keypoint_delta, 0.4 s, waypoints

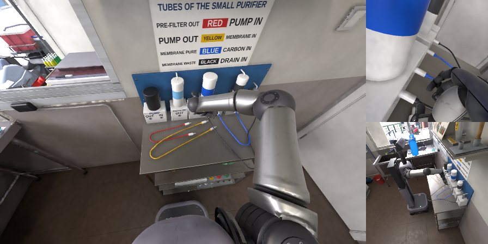R 149 543 478, -1 92 38, 100 0 1, 16, tips 14 20 91, 14 59 91, 5 37 62, -8 34 55. Base. Head -8 52. Camera 608, 0 79 61, 100 0 0

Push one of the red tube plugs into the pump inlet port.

R414482454546504500546501462t500499500m500500500r500500500 B500500500 E500500
